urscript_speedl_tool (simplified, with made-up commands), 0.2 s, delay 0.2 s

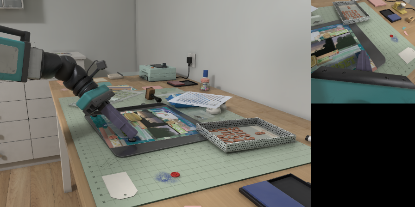R -68 302 767, 72 67 -18, -24 0 -97, 0. Camera 336, 0 27 96, 100 0 0

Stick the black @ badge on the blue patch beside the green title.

speedl(in_tool([0.000, 0.000, 0.000, 0.00, 0.00, 0.00]), a=5)
rq_move(255)
